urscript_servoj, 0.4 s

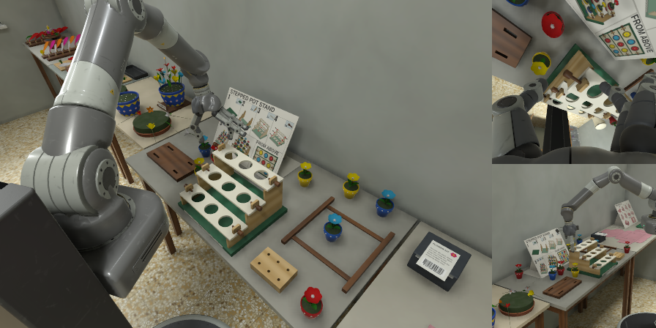R joints -15 54 -11 80 -18 63 73, 671 36 217, -11 -19 -98, 15 -97 17, 98, tips 0 -62 176, 30 122 159, 0 60 178, -30 125 157. Torso joints 927. Base. Camera -200 -419 856, 72 28 -63, 31 -95 -6
servoj([-0.2639, 0.9463, -0.1958, 1.3997, -0.3176, 1.0987, 1.2811])
rq_move(91)
set_thumb([0.000, -0.062, 0.176])
set_index([0.030, 0.122, 0.159])
set_middle([0.000, 0.060, 0.178])
set_ring([-0.030, 0.125, 0.157])
set_torso([0.927])
set_base([0.000, 0.000, 0.0000])

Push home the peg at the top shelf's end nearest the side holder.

servoj([-0.2138, 0.8616, -0.2171, 1.5455, -0.0923, 0.9193, 1.5648])
rq_move(90)
set_index([0.030, 0.126, 0.155])
set_ring([-0.030, 0.124, 0.158])
set_base([0.000, 0.000, 0.0003])
